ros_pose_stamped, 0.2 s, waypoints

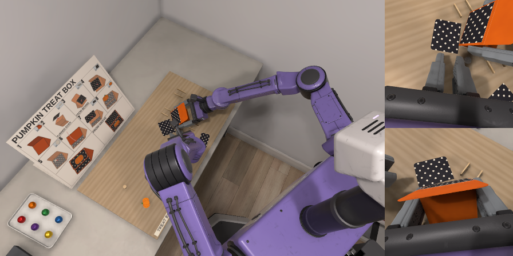R 621 -72 42, 42 65 -63, 90 -40 18, 77. L 555 2 57, 65 -15 -75, -23 -97 0, 18. Base. Camera 171 313 1074, 32 -34 -88, -61 -79 8
right_pose: {position: {x: 0.6208, y: -0.0717, z: 0.0425}, orientation: {x: -0.738, y: -0.522, z: -0.397, w: 0.158}}
right_gripper: {position: 0.0772}
left_pose: {position: {x: 0.5545, y: 0.0023, z: 0.0566}, orientation: {x: 0.928, y: -0.109, z: 0.353, w: 0.042}}
left_gripper: {position: 0.0180}
base: {forward: 0.0000, left: 0.0000, turn_left: 0.000}

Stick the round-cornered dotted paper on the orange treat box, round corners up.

right_pose: {position: {x: 0.6218, y: -0.0671, z: 0.0472}, orientation: {x: -0.737, y: -0.519, z: -0.401, w: 0.161}}
right_gripper: {position: 0.0709}
left_pose: {position: {x: 0.5546, y: 0.0033, z: 0.0566}, orientation: {x: 0.928, y: -0.108, z: 0.353, w: 0.042}}
left_gripper: {position: 0.0185}
